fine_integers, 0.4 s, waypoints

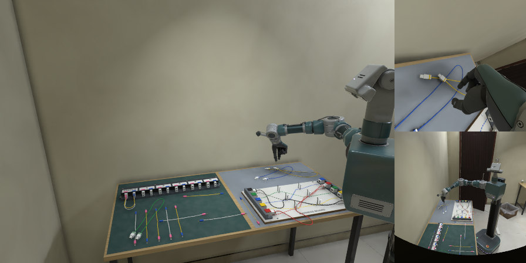R 502 -540 113, -10 8 -99, -13 -99 -7, 13, tips 15 27 125, 15 67 126, 6 43 74, -10 40 66, -21 39 59. Base. Camera 89 929 745, 55 -78 -29, -82 -57 -2
50195,-53967,11339,-30581,2006,1575,1303,1495,2710,12471,1488,6692,12581,631,4335,7391,-953,4004,6571,-2122,3868,5932,0,0,0

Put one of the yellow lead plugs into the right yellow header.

52086,-59934,6386,-30875,4333,1619,1295,1491,2720,12470,1466,6666,12577,620,4333,7399,-957,3995,6571,-2100,3870,5934,5,8,4
